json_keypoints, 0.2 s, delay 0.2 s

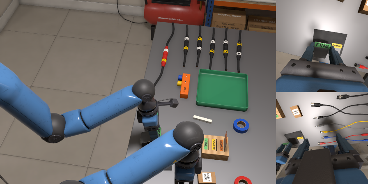R 625 89 1080, 0 0 -100, 0 -100 0, 94. L 541 366 940, 20 -1 -98, 3 -100 1, 50. Camera 552 -469 2062, -6 67 -74, 100 8 -1
{"right": {"points": [625.4, 88.6, 1199.6, 625.4, 145.6, 1079.6, 625.4, 31.6, 1079.6]}, "left": {"points": [517.8, 366.2, 1057.8, 542.6, 330.5, 940.6, 540.2, 400.5, 939.7]}}

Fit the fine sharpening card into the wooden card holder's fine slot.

{"right": {"points": [625.7, 88.9, 1199.3, 625.6, 145.8, 1079.2, 625.6, 31.8, 1079.3]}, "left": {"points": [529.4, 366.0, 1073.5, 587.3, 332.7, 968.7, 586.5, 397.1, 967.5]}}
